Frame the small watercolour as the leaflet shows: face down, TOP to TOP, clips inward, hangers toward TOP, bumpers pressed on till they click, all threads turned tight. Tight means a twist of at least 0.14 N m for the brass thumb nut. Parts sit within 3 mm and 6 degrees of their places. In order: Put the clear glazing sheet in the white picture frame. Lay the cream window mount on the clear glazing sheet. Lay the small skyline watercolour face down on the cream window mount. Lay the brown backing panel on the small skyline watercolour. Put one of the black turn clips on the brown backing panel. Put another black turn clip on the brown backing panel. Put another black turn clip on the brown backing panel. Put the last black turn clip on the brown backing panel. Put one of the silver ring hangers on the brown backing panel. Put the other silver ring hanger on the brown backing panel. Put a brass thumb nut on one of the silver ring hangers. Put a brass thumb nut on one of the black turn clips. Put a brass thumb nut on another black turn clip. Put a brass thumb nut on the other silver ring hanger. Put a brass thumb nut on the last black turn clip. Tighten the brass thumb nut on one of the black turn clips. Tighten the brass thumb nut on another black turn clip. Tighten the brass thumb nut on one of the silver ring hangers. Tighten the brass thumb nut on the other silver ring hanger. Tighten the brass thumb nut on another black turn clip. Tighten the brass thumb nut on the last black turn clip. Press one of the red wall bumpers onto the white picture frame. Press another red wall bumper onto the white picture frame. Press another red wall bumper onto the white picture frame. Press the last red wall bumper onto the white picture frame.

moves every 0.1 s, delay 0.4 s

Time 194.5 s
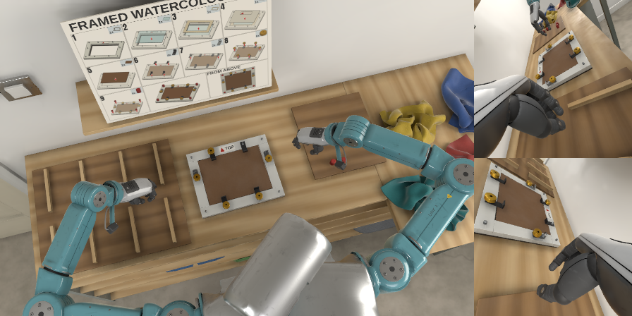C569 R554819382500600501410500543017t515524624i515570625m506543574e636764337 L431812340500600500419500442005t515463625i524443625m506443626e391768259

R565500510500509500500
R560500509500508500500
R551501508500507499500
R534507505500505499500
R518512503
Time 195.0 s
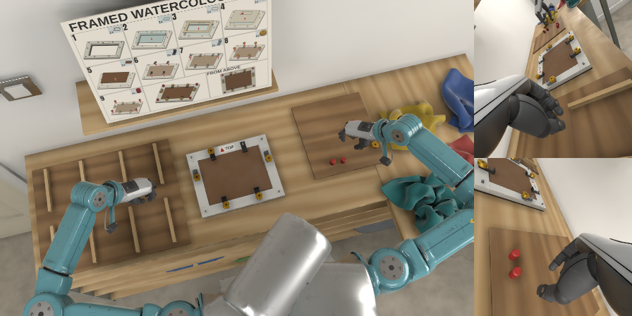C569 R590818386500600500417500556017t515524624i515570625m506543574e650764318 L431812339500600500419500442005t515463625i524443625m506443626e391768259

R507509501
hold
R500500500
hold
R499501500
